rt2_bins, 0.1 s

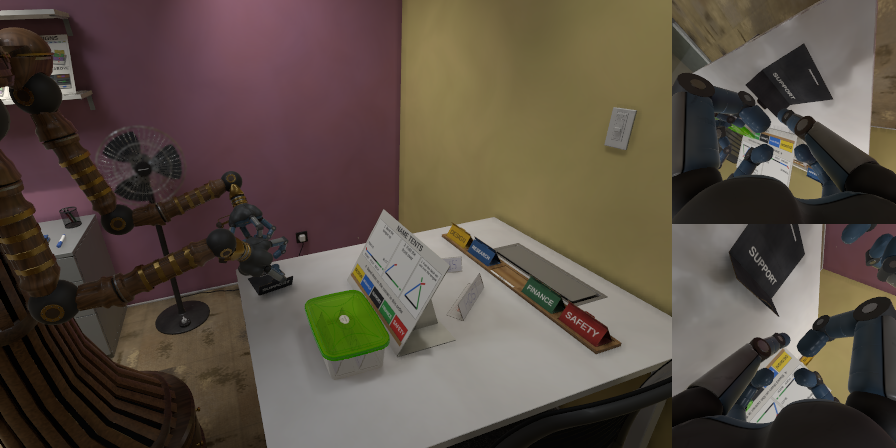R 672 -86 133, 58 46 -67, 74 4 67, 15, tips 0 -1 178, 35 0 132, 0 34 132, -34 0 132. L 642 89 120, 12 -59 -80, -26 76 -60, 15, tips 0 0 179, 35 0 132, 0 -35 132, -34 0 132. Base. Camera 469 -1244 814, 32 85 -42, 93 -37 -5

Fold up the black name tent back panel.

0 119 138 126 126 128 124 235 128 128 128 128 128 128 128 128 128 128 128 128 118 136 125 131 124 120 235 128 128 128 128 128 128 128 128 128 128 128 128 128 128 128
